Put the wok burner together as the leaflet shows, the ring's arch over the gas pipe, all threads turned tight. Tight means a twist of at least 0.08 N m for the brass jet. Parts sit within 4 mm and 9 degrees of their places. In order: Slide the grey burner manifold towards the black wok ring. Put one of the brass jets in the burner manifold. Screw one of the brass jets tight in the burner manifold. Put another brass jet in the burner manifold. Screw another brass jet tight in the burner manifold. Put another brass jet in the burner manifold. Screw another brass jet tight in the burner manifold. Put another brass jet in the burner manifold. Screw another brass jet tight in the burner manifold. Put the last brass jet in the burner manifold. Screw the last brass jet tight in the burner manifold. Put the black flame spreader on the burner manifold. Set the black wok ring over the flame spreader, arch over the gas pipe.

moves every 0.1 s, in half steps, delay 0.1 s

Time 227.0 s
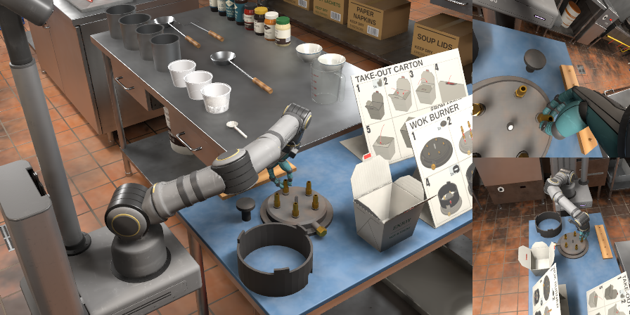C533 R522738576532593482418537545011t513528604i520550605m505553605e489679509

R511500502502670500500i499494498m500493497e471436471
R510500500502670500500e463428481
R510500498502670500500e456424495
R509500496502670500500e449422511
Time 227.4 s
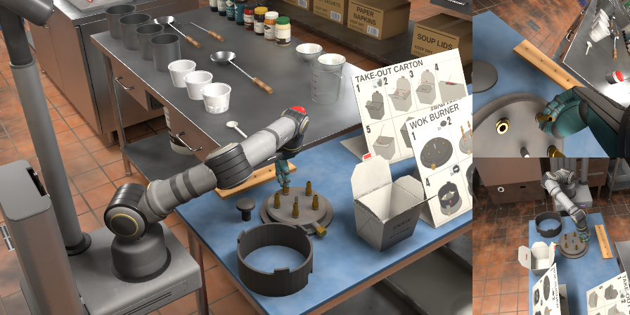C533 R522738576507593464483537591011t513527604i520549606m505552605e485671504

R509500494502670500500e449428519
R509500492502670500500e459444521
R506500491502668498500e475466516
R504500491502668498500e487484515
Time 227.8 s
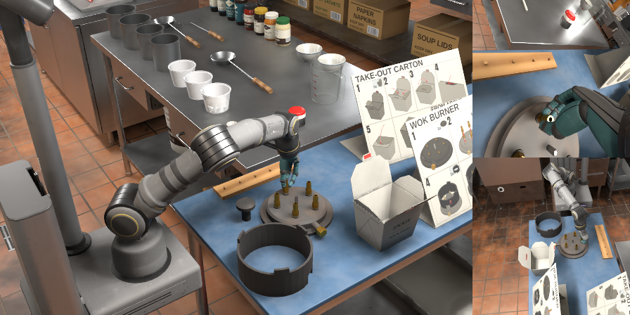C533 R522738576477593472560536572011t513527604i520549605m505552605e478661506

R502500491502668498500e497500517
R500500492500670498500e507510521
R498500492500670498500e514520526
R498500492498670498500e520528528
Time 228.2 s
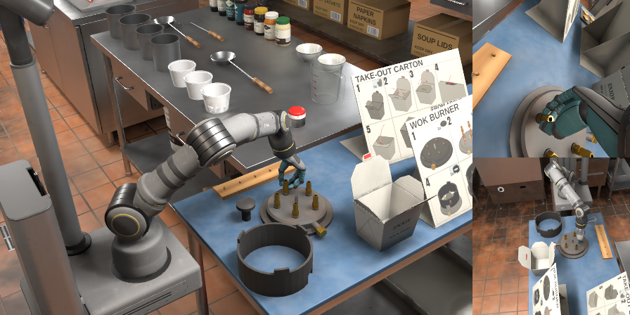C533 R522738575464593500593536500011t513527604i520549605m505552605e477659508

R496500493498670498500e523536532
R495500495498670498500e525542533
R493500495498670498500
R493500497498668498500t503508498
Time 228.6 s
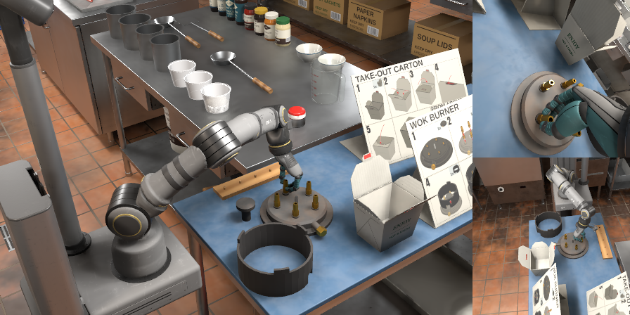C533 R522738575478594528559535428011t512527604i520548605m505552605e480664513

R494500499498652500500
R494500501498626500500e502516536
R496500501498596500500t502505498i499498499m500496498e486494542
R498500502498562500500t500501500i500499500m500499500e478482539
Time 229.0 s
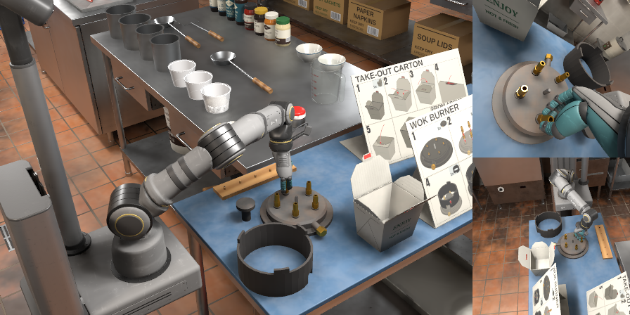C533 R522738575505594534488534407011t512527604i520548605m505552605e482668518

R500498502500536500500t500499500i500501500m500501500
Rt500499500i500501500m500502500
Rt500498500i500502500m500503500
Rt500497500i500502500m500503500
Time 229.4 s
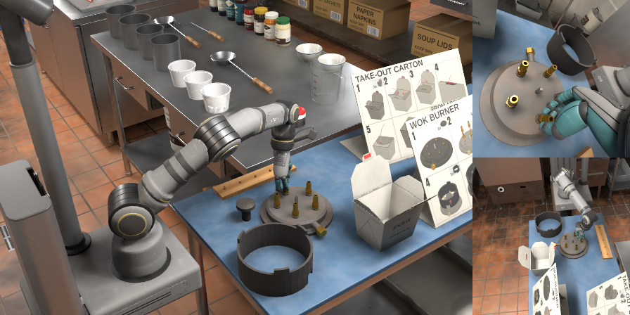C533 R522738575514594531463534413013t512526604i520550605m505553605e479666523

Rt500496500i500504500m500505500
Ri500504500m500502500
Ri500504500
R502500498500492500500i500504500
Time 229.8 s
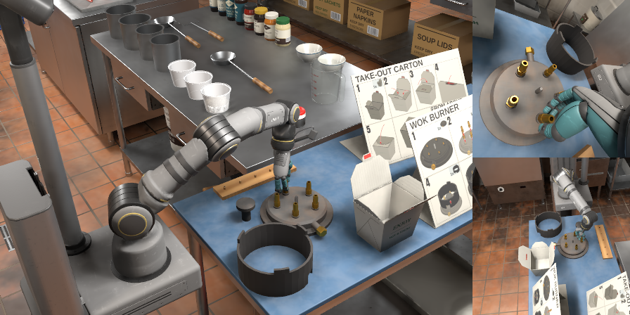C533 R522738575514594531462534414019t512523604i520553605m505557605e479665523

R502500498500468500500e506504489
R502500498500436502500m500501500e516512470
R504498499502396502500e519512455
R506498499502366502500
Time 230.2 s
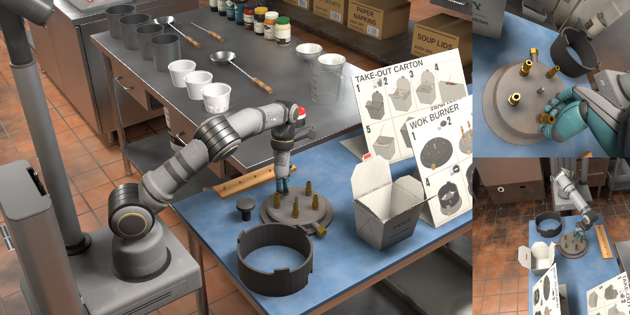C533 R522738575510594532473534410023t512522604i520557605m505557605e480666522

R508496500502346500500
R507498503502338500500t501499501
R507498503502334500500
R505498503502334500500
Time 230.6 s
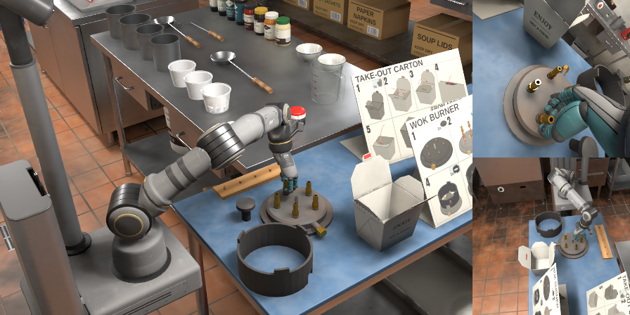C533 R522738575485594531540535415024t512522604i520557605m505558605e482666514

R503498503500332500500
R501498506500332500500
R501500506500332500500
R501500506500334500500
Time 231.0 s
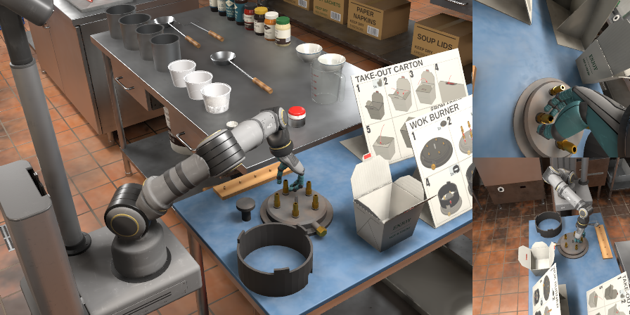C533 R522738575465593508591536477024t513521605i520557605m505558605e482666506

R499498506500334502500
R497498505500334500500
R497498505500332500500
R497500503500332500500
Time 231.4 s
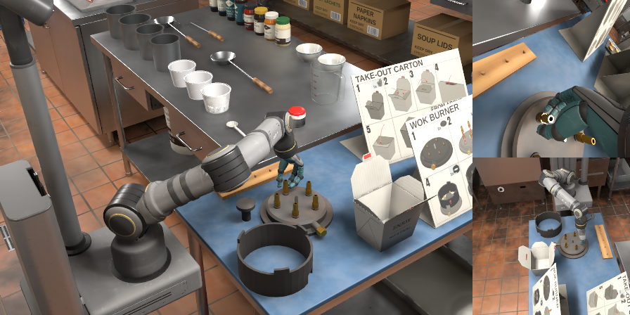C533 R522738576471593478575536555024t513521605i520557605m505558605e485672499

R494500501500332502500e520548508
R494500499500332502500e516532525
R494498499500332500500e510518537
R493498497500332500500e508512545
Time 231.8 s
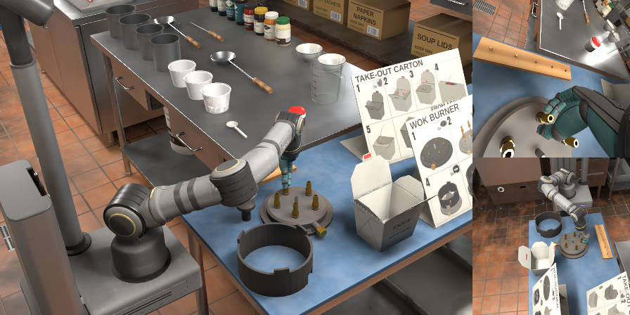C533 R522738575498593463506537593024t513521605i520558605m505558605e489680499

R493500497500332500500e504510550
R495500497500332500500
R497500495500332500500e501504551
R497498495500338500500
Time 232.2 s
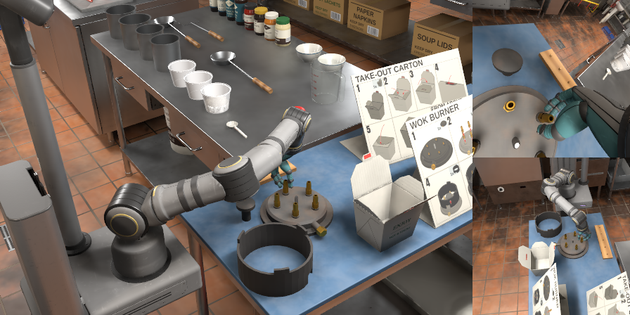C533 R522738575527593475432537564024t513521605i520558605m505558605e490682505

R499498494500358500500
R499498496500386500500t500505500i500495500m500497501e495494526
R501498496500426500500t500507500i500494500m500496501
R500498498500458498500m500495500
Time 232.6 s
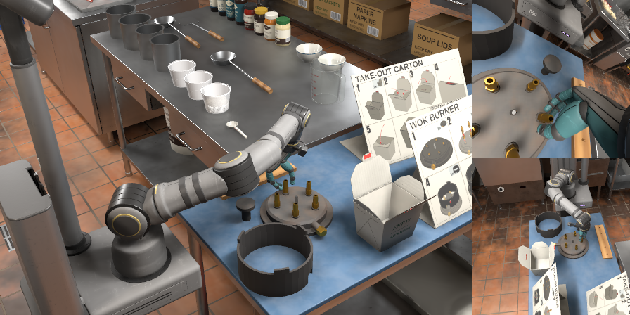C533 R522738575537593502407537497023t513522605i520557605m505558605e490682511

Rt500506500i499494500m500494500
Rt500506500i499494500m500494500
R502500500500498500500t500502499i499498499m500499499
Rt500506498i499498499m500497498
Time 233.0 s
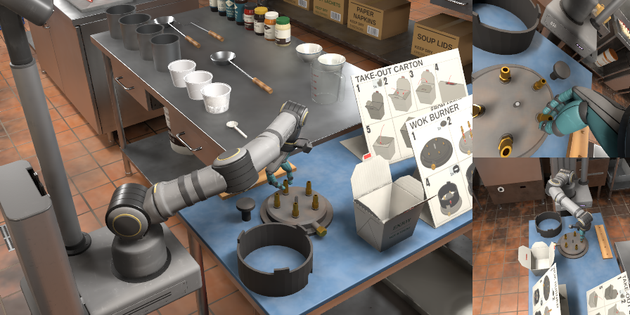C533 R522738575537593508409538480012t513527605i520551606m505553606e489681512

Rt501511496i499496498m500495497
Rt501512496i499494498m500494497
R500500500500508500500m500493497
R500500500500532500500
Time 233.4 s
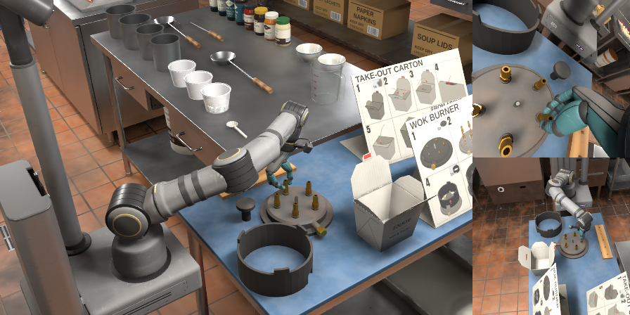C533 R522738575536593508409537480011t513529605i520551606m505554606e489681512

R500500502500564500500
R503500503500604500500
R503500505500636500500
R505500505500656500500
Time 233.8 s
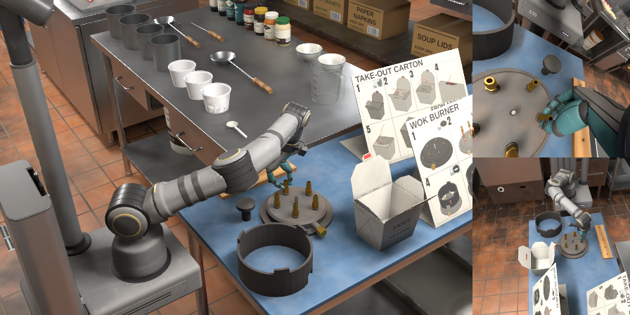C533 R522738575537593495408537511011t513529605i520551605m505554605e489681511

R508500507500664500500
R507500505500666500500
R509500504502668500500
R509500502502668500500
